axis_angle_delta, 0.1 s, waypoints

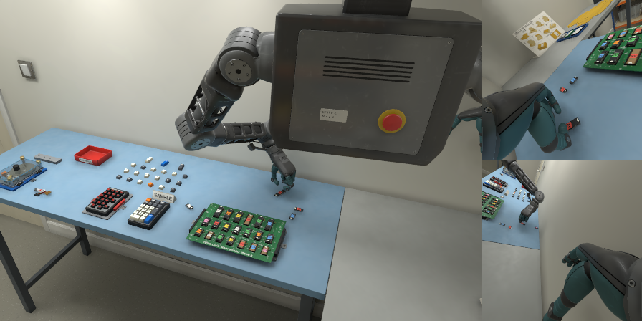R 352 -382 308, 1 -1 -100, 64 77 0, 96, tips 15 -12 123, 21 106 124, 4 106 125, -13 107 122. L 362 164 33, 0 0 -100, 57 82 0, 12, tips 17 -28 107, 17 -66 108, 7 -43 74, -10 -40 66. Base. Camera -721 81 803, 83 19 -52, 23 -97 1

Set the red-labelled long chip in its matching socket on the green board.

right position: 0.0 -0.1 0.0; rotation: 0.03 -0.10 -0.99 0.6
left position: 0.0 0.1 -2.4; rotation: -0.10 0.14 0.99 0.6; thumb: 0.1 0.0 0.1; index: 0.0 0.0 0.0; middle: 0.0 0.0 0.0; ring: 0.0 0.0 0.0
base: 0.0 0.0 0.0
